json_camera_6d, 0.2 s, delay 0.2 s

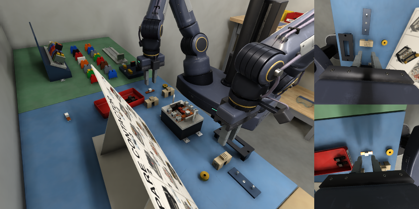R -31 -105 817, -5 79 61, 84 -30 46, 28. L 194 93 502, -5 79 61, -84 30 -46, 27. Camera 479, 5 -79 -61
{"right": {"position": [-0.031, -0.105, 0.817], "rotation": [-0.546, -0.532, 0.647, 0.836, -0.304, 0.456], "gripper": 0.028}, "left": {"position": [0.194, 0.093, 0.502], "rotation": [0.545, 0.534, -0.646, -0.837, 0.301, -0.457], "gripper": 0.027}}

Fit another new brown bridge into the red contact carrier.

{"right": {"position": [-0.033, -0.079, 0.837], "rotation": [-0.544, -0.533, 0.648, 0.838, -0.303, 0.455], "gripper": 0.028}, "left": {"position": [0.194, 0.093, 0.502], "rotation": [0.545, 0.535, -0.646, -0.837, 0.301, -0.457], "gripper": 0.027}}
